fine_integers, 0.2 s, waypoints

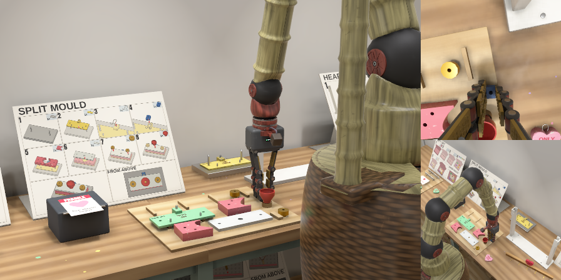R 487 -42 29, 0 1 -100, -26 -97 -1, 15. Camera -741 958 604, 80 -54 -26, -56 -83 -1
48717,-4172,2934,-31087,4092,-16,1540

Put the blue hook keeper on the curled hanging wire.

48901,-4137,4186,-31085,4095,-21,1060
